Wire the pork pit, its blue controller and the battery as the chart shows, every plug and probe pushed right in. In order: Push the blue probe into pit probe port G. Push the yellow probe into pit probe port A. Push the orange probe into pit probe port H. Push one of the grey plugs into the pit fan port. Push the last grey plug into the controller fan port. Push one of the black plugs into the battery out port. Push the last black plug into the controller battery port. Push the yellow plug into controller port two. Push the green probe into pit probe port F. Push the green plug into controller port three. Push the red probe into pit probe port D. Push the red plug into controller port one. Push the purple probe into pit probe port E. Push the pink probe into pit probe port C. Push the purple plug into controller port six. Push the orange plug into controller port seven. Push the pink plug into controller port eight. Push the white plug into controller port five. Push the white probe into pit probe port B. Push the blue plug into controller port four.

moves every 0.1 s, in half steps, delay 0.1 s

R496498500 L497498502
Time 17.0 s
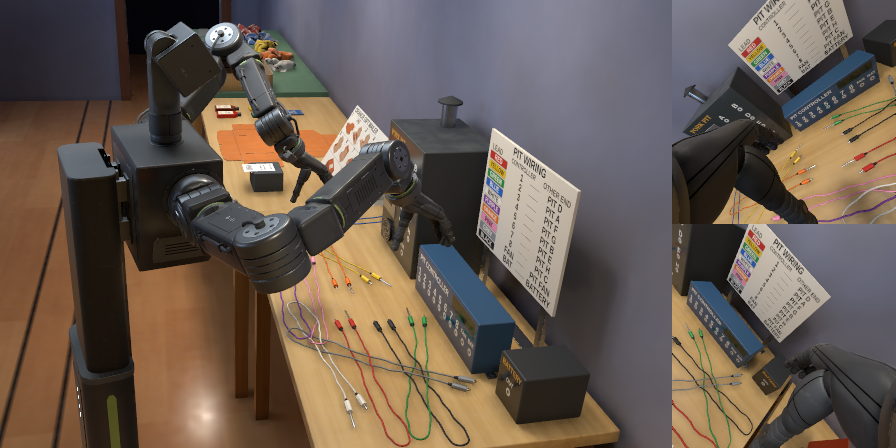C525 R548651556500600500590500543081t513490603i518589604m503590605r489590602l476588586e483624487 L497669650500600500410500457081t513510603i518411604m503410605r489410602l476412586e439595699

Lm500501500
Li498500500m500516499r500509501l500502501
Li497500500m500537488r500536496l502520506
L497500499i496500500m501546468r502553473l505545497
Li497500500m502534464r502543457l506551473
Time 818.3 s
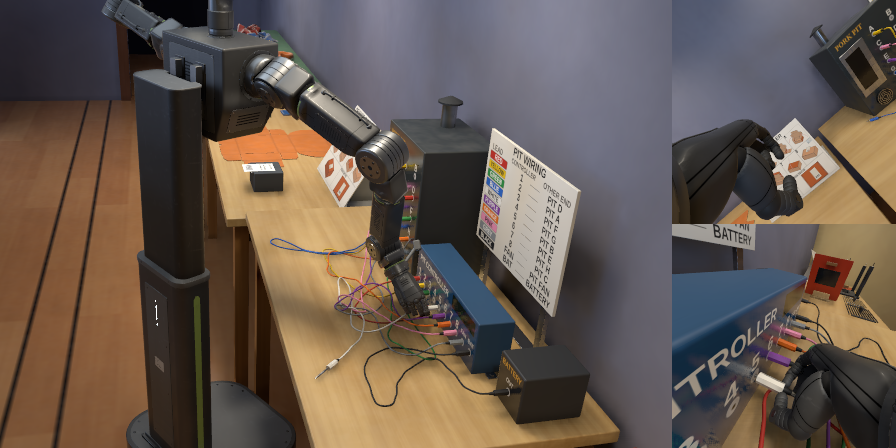C525 R570742644546588512523501403001t514530590i515550591m505537559r492534552l482533547e534637634 L448662822533594508408534479013t514478590i514442592m505463562r492466555l482467550e349592803

R504500500485500498500t501507497i501494497m500500497r500500498l500500498
R511500503471500494500i501493497r500500498l501501498
R516500504459500490500t501507497m500500498r500500498
R518500506459500490500t502509496i502491495m500500498r500500498l500501498
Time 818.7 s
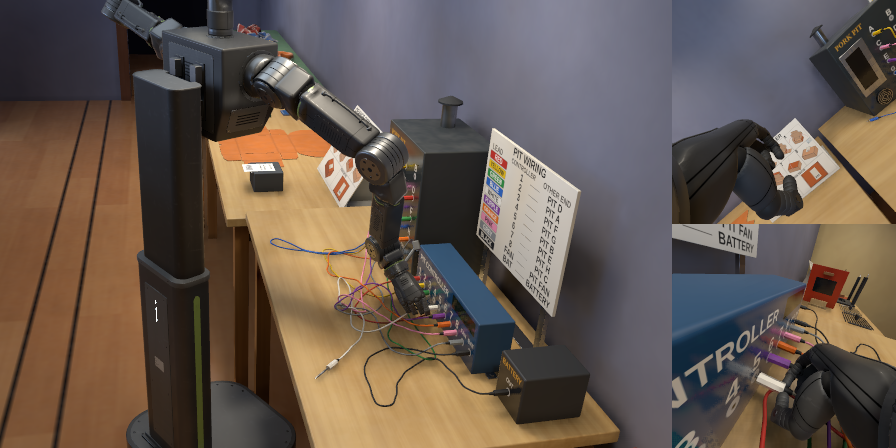C525 R571742643548588501523489403000t513531589i515550591m505537556r492534550l483534545e534641638 L448662822533594508408534479013t514478590i514442592m505463562r492466555l482467550e349592803

R516500504481500495500t503510495i502489494m500500498r500501498
R514500503511500503500t504512494i502488493
R514500503535500507500t505513494i503487493m500501498l500501499
R515500505546498510500t505514493i502486492r499501499
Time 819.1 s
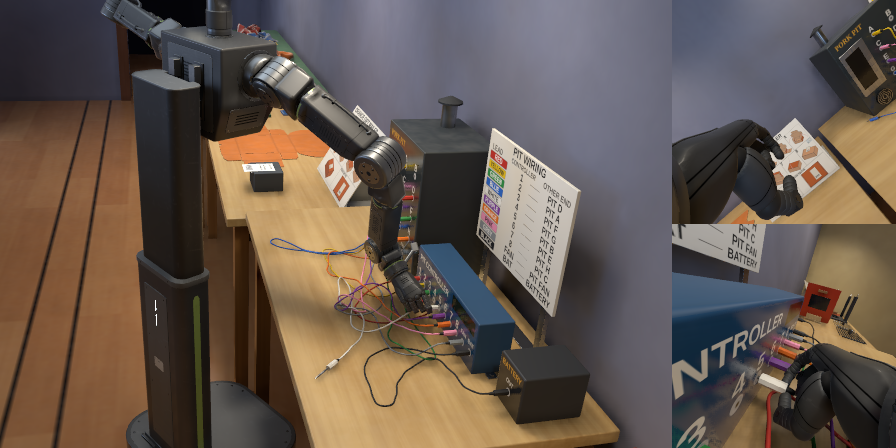C525 R572742643549587499523487404000t511532588i518549591m505537553r492535548l482534543e534642638 L447662822533594508408534479013t514478590i514442592m505463562r492466555l482467550e349592803

R515500505548498510500
R513498502547498511500
R512496504549500512500r500501499
R514496503547500511500
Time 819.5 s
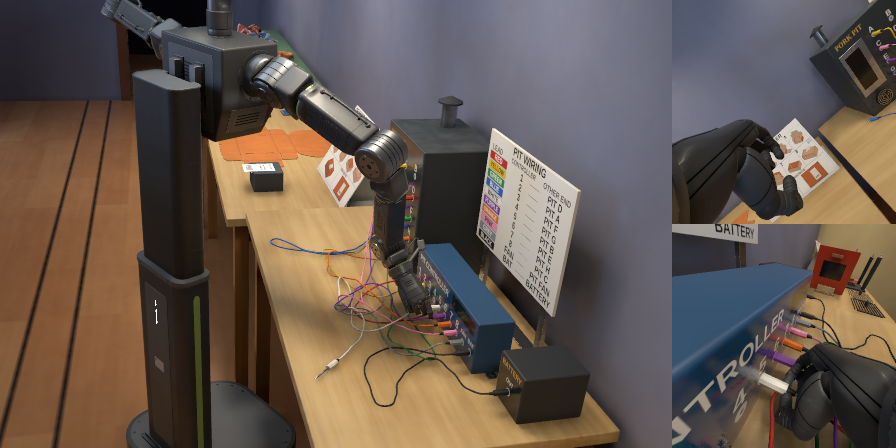C525 R573742644544587523523513404000t510532588i515549590m505538552r491536547l482535543e534635632 L447662822533594508408534479013t514478590i514442592m505463562r492466555l482467550e349592803

R514498503536500509500
hold
hold
hold
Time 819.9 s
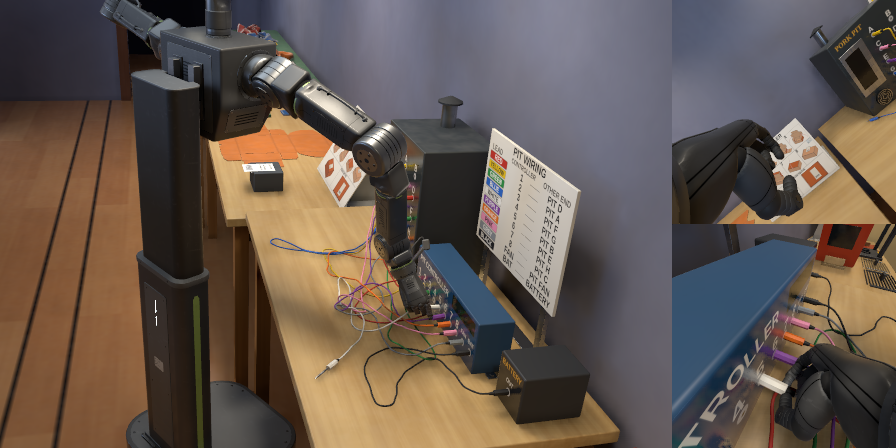C525 R572742645541584535522528406000t510532589i515549590m505538552r492536547l482535543e533632629 L447662822533594508408534479013t514478590i514442592m505463562r492466555l482467550e349592803

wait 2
R507502500t506513493i503487493m500500501r500500501
R511502503t505505498i501494497m500499504l500500501
Rt504495501i500503500m500497507r500498504l501499504
R511502503t503492502i499506501m500499506r500498507l501498506
